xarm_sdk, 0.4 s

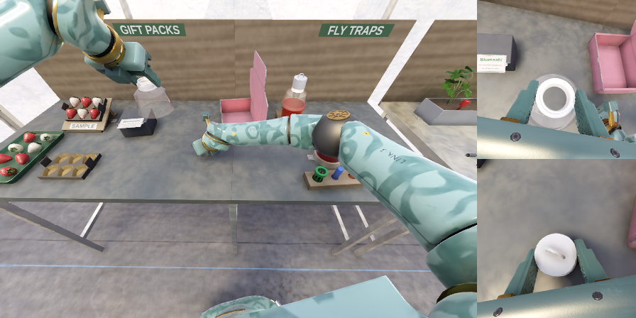R 654 17 27, 61 27 -75, 40 -92 -1, 49. L 658 130 296, 62 -18 -77, -29 -96 -1, 49. Base. Camera 152 -16 499, 65 -14 -74, -21 -98 0
right.set_servo_cartesian([653.6, 16.9, 26.5, -179.4, -41.8, 23.4])
right.set_gripper_position(375)
left.set_servo_cartesian([657.6, 130.3, 295.8, -179.2, -40.0, -17.3])
left.set_gripper_position(379)
base.move(0.0, 0.0, 0.0)

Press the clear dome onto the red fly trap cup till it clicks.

right.set_servo_cartesian([653.4, 17.3, 26.8, -179.8, -42.2, 23.6])
right.set_gripper_position(314)
left.set_servo_cartesian([642.6, 102.6, 382.4, -179.3, -39.9, -22.3])
left.set_gripper_position(325)
